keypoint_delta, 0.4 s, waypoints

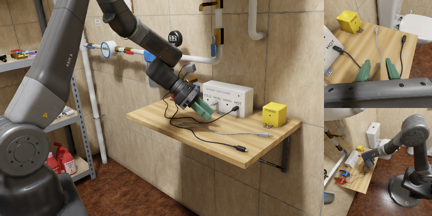R 127 377 871, 70 66 -27, -36 -1 -93, 36. Base. Camera 445, -3 37 93, 100 8 0

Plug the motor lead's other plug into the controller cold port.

R556519428487486418447487443
